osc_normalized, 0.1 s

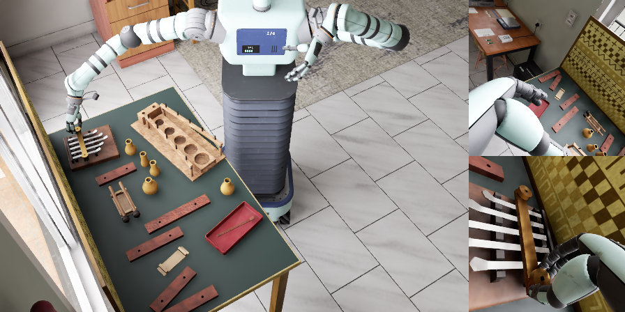R 229 -764 68, -2 -1 -100, 93 -37 -1, 19, tips 13 24 104, 18 56 105, 3 54 105. L 425 60 584, -16 -86 -49, -91 -7 41, 81, tips 13 10 103, 18 -89 104, 3 -89 105. Base. Camera 1551 -84 1535, -62 -1 -78, -1 100 -1

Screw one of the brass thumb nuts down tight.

[0.001, 0.004, 0.000, -0.002, 0.008, -0.161, 0.91, 0.000, 0.000, 0.000, 0.000, 0.000, 0.000, 0.000, 0.000, 0.000, 0.000, 0.000, 0.000, 0.000, 0.000, 0.000, -1.00, 0.000, 0.000, 0.000, 0.000, 0.000, 0.000, 0.000, 0.000, 0.000, 0.000, 0.000, 0.000]
